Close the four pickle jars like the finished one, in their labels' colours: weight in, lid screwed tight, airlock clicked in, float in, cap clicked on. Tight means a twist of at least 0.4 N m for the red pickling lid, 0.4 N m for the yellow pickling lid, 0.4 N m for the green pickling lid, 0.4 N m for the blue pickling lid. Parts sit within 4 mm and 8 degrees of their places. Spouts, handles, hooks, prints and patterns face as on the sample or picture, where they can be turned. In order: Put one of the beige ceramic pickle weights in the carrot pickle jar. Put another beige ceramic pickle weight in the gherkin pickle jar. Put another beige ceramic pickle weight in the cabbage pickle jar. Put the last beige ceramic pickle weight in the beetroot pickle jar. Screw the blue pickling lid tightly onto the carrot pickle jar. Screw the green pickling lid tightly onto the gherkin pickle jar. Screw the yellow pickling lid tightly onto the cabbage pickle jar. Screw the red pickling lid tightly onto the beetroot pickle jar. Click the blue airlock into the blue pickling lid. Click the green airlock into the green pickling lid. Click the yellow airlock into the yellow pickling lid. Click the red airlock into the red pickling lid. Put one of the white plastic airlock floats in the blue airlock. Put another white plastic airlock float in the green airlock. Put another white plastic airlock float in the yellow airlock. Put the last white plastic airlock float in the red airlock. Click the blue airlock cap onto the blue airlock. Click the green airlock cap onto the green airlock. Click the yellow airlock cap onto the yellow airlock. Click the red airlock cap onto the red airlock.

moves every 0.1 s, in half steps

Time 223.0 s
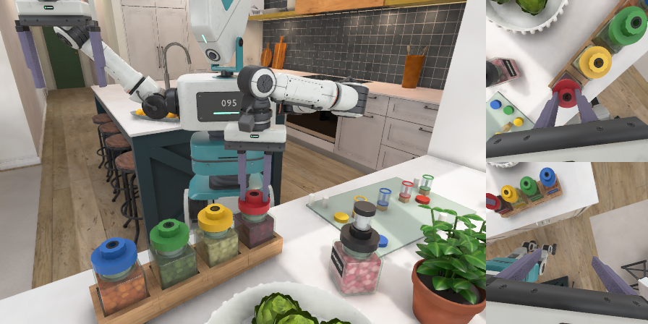C522 R405526427500600500400500490128e381494489 L511587403500600500401500511040e574536442

L502500499500594500500
L502500499500558500500
L502498499500520500500
hold
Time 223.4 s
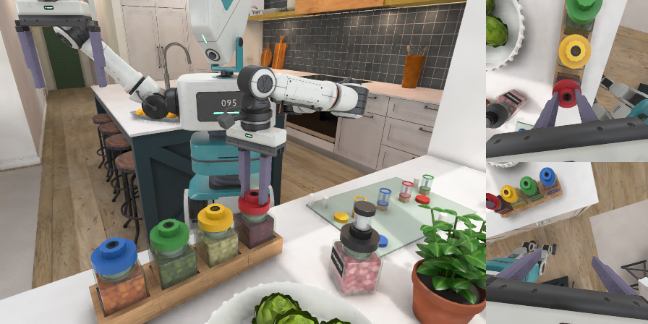C522 R405526427500600500400500490128e381494489 L511587403500600500421500561040e574537442

hold
L502500499500500500514
hold
hold
